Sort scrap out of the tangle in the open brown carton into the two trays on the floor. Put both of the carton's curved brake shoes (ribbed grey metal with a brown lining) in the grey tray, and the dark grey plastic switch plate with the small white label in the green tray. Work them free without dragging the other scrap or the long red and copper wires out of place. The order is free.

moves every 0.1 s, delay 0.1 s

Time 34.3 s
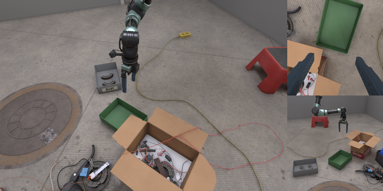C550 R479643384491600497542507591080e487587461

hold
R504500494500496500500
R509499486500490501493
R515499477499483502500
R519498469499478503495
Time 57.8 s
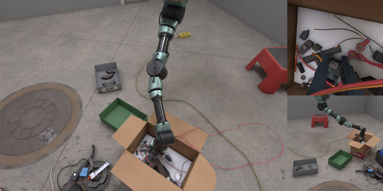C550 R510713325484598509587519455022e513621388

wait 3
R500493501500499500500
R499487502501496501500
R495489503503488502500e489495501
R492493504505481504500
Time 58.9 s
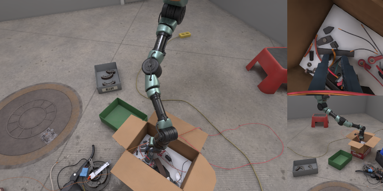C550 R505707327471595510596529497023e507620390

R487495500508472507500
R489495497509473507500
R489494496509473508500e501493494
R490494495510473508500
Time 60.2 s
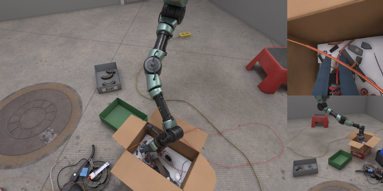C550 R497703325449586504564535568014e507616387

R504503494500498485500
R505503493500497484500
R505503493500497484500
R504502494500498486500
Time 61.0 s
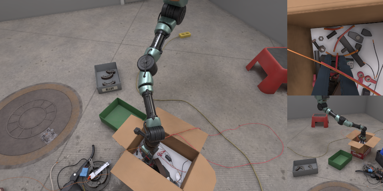C550 R500705320485599501568510572014e502616390

hold
hold
hold
R501505501
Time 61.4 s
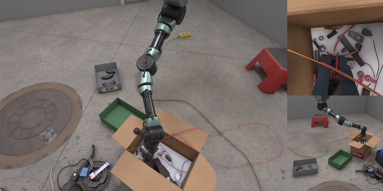C550 R500705320485599501568510572014e501616390

R501510502
R501511501
R501509500
R501507500
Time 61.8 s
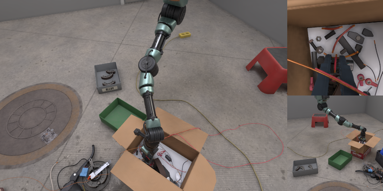C550 R500709321485599501568510572014e503617390

R500506500
R500504500
R500502500501500500497
hold
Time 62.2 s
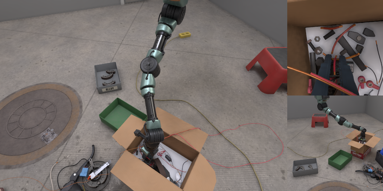C550 R500711321485599501568510572014e505618389

hold
R500501500499500500497
hold
R500501501500500500497
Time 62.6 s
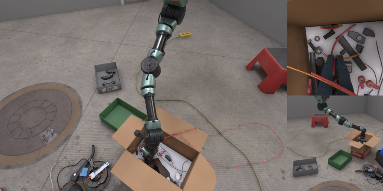C550 R500711321485599501568510572006e506618389

hold
hold
R500500500
R500497500500500501500
R499494499499500501508
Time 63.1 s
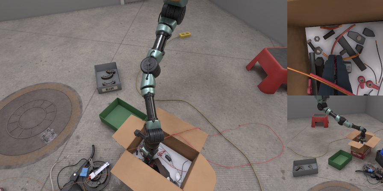C550 R500711321485599501568509573003e506618389

R498492498498500502500
R498493497497500502508
R499496498498500502500
hold
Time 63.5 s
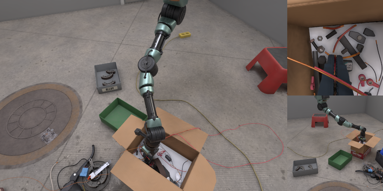C550 R500708320483598499568513572004e502618391

hold
hold
R496499494498500504500
R491499488496500508500
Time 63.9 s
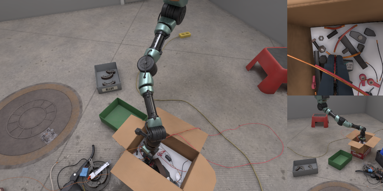C550 R500708320481598498568514572004e502618391

R490499486495499509500
R492501488494499509500
R494504491496500506500
R496505495498500503500
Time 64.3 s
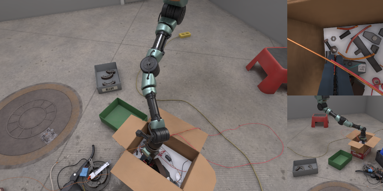C550 R496707315469595491565528571004e505617389

R498503498
R500501500500500501510
R500500500500500500509
hold
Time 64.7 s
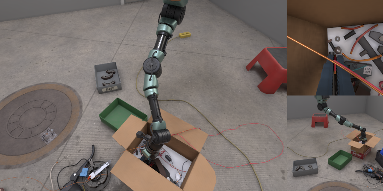C550 R495709313466594490564531571014e508618388

R500500500
R501499500
R504493501500502500500
R506487503499506499503e490493499
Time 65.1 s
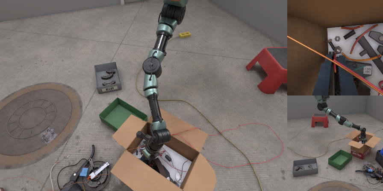C550 R495709313467594489564531571013e507618388

R508489505498515498500
R510495507498523497506
R512498508497527495500
R511499508496529495504
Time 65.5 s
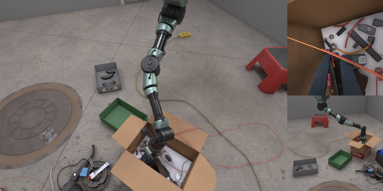C550 R498705315467594494578530555020e506616388

R510499507497530496500
R511500507497530496503
R512499508496530495500
R511499508496530495506
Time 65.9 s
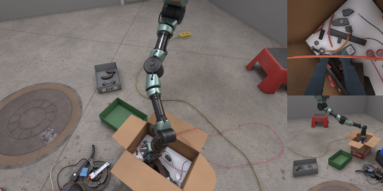C550 R504704319474597503596526508027e509617387

R511499506497530495500e499499501
R511499506497528496500e497500501
R509499505497522497500e495502503
R506500504498516497500
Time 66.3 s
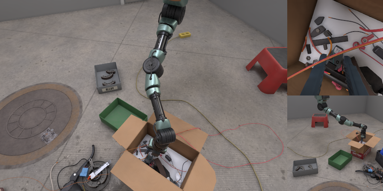C550 R508704321482598507593519469033e508617388

R503500502499509498500
hold
hold
hold
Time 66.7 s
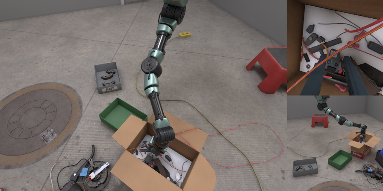C550 R510704323486599507588516455033e507618389

R499508501
R498516502
R498518503
R499514501
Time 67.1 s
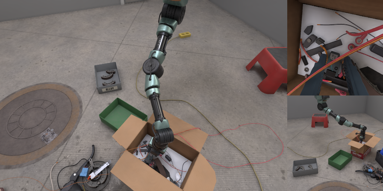C550 R509708323486599507588516455033e508619389

R500512501
R500510500
R500506500
R499502500500500501492
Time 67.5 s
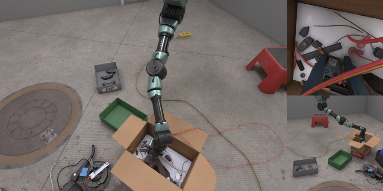C550 R509713323486599507588516455033e512620388

hold
R500500500500500500500
R501501500500500499492
hold
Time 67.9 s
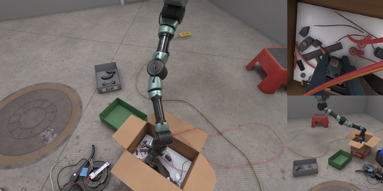C550 R509713323485599508588517455025e513620388

R500501500500500500492
hold
hold
R501496500
R501491500
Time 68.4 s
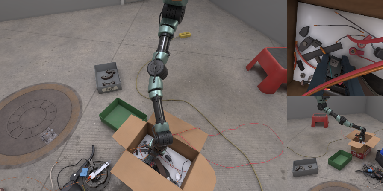C550 R509713324485599508588517455024e514620387

R501487499
R501484498
R501482497
R501482497
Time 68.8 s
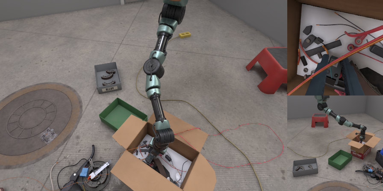C550 R510707323485599508588517455024e509619389

R501488498
hold
hold
hold
R503486496
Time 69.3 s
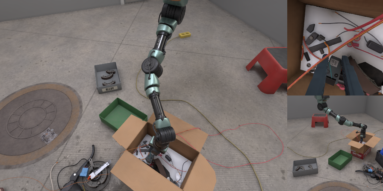C550 R510703322485599508588517455024e507618388

R506472491
R507462489499499500500e493482493
R508457489499498500500
R507450489498495499500
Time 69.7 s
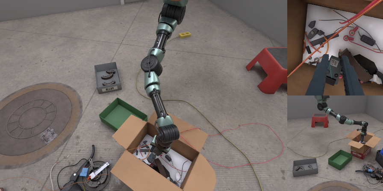C550 R512692319485599507588516456024e506613387

R507446491496491499500
R501445499493486499500
R494449509492483500500e460488519
R481467525493484502500e454497531
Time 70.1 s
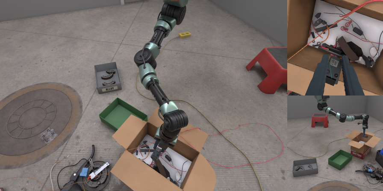C550 R514669316486599498594513467024e497606388

R470487540494485504500e451507545
R465499548494487505500e454513554
R465503549495487505500e461512558
R465506548496487505500e467509562
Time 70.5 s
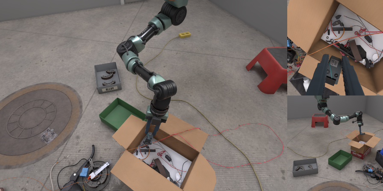C550 R503660331482597483598516488024e476608406

R465507548496487505500e473506565
R465511547497487505500e479505568
R466516546498486504500e487502568
R467521545501484503500e493498567
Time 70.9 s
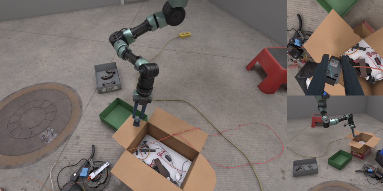C550 R488663352479594472597523506024e464611435

R468526544503483503500e499496562
R469532541504483503500e502492552
R470536539506483502500
R472539537508483502500
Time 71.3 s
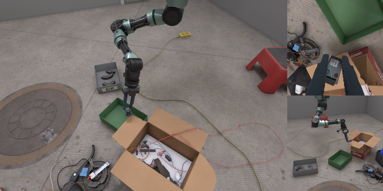C550 R474674371482594470591527531024e463609463

R473542535509482502500
R474544534510482501500
R475545532510483501500
R478548529509484502500
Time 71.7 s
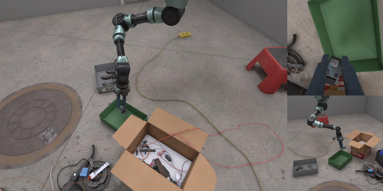C550 R462693387488597479579523557024e465606472

R482551524507487502500
R488555516504492501500
R494555508502496500500e507525484
R498548503501498500500e507524483
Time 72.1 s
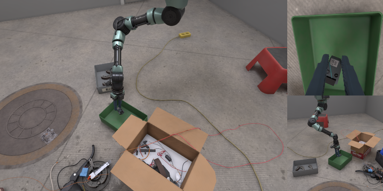C550 R454715398489599487566517573024e466612469

R499537500e508521486
R500526499500500501500e507516490
R500518500
R501515500
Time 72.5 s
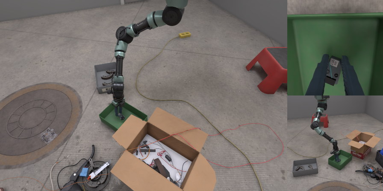C550 R453733399489599488565516574024e469621463

R500513500
R500507500
R500502500500500500512
hold
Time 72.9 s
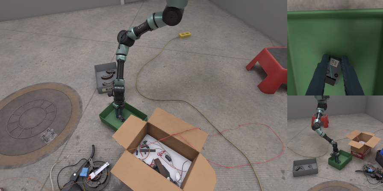C550 R454738399489599488565516574024e471624461

hold
hold
hold
hold
R500487500
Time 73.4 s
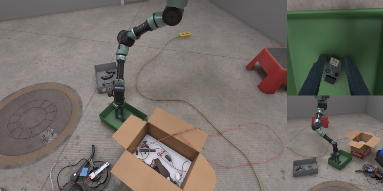C550 R454738398489599488565516574036e471624461

R500473500
R499461500
R500453500500499501500
R500447499500496503500e488466515
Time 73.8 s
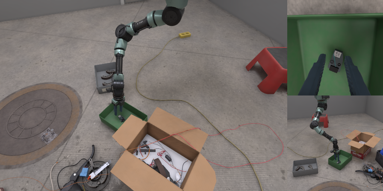C550 R454725399489599487565517574036e468618465

R500446498500492505494
R500446497500488508500
R500445496500485511500
R500445495499482513495
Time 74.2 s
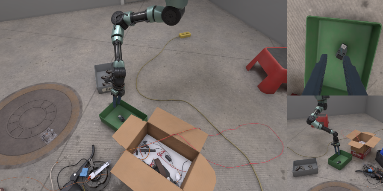C550 R454701398481597485551523583030e464603472

R500446494499481514500
R500448495500482513495
R501453495500484512500
R501464496500488510500e500470504
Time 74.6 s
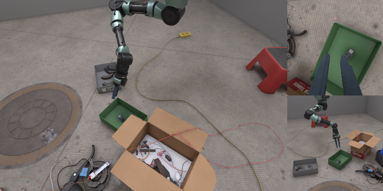C550 R454677396466591477522531593020e462587476

R500475497500492506500
R500487498500495503500
hold
hold
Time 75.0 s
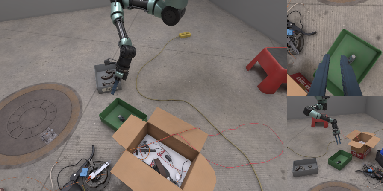C550 R454668395462588473509532594020e463578477

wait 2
R500500499499500500500
R499498494498499501500
R497496486496498502500e498500495
R495493476493497503500e497499490
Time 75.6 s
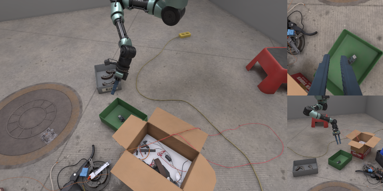C550 R454668394461588472508534594020e463578477

R495490467490495504500e496498487
R497486458488492505500e495498486
R500482449486490505500e494498482
R506478441483488505500e494499478
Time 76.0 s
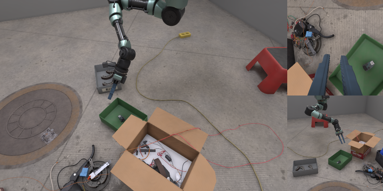C550 R452664380459580457498546589020e461577471

R513473436482485505500e495500475
R522471433482481504500e496500472
R533468432482477504500e496497471
R546468435482474503500e498499467
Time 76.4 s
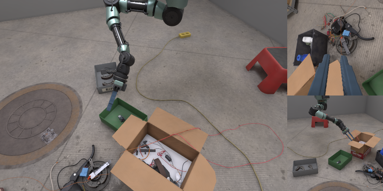C550 R457653352467563430476566571020e458577460

R558471440484471502500e499498466
R567476449488469503500e501498464
R574482459492467504500e504499461
R578490470496466505500e506500462
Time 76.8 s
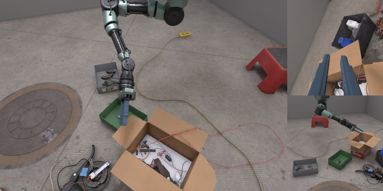C550 R481640325500544410449577538020e458575444

R578498481499466506500e509499460
R573508490503467509500e510499462
R564518498506469512500e513498461
R553522503507471515500e515497464
